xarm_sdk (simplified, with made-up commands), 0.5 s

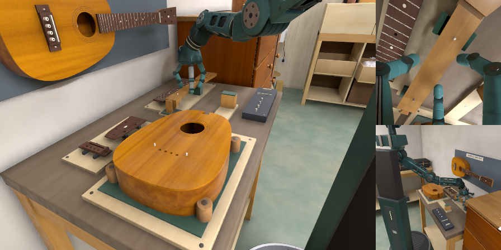R 207 -590 55, 0 0 -100, -72 70 1, 69, tips 0 -43 152, 37 21 153, -37 21 153. Base. Camera 457 192 343, -25 -83 -50, -95 30 -2
arm.set_servo_cartesian([206.9, -589.5, 55.1, 179.7, 0.0, -134.3])
arm.set_gripper_position(398)
arm.move_thumb(0.0, -43.4, 152.4)
arm.move_index(37.0, 21.4, 152.9)
arm.move_middle(-37.0, 21.4, 152.9)
base.move(0.0, 0.0, 0.0)

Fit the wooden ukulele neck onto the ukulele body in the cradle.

arm.set_servo_cartesian([206.8, -589.7, 50.8, 179.8, -0.1, -134.3])
arm.set_gripper_position(365)
arm.move_thumb(0.0, -38.4, 152.4)
arm.move_index(32.0, 18.4, 152.9)
arm.move_middle(-32.0, 18.4, 152.9)
base.move(-0.1, 0.0, 0.0)
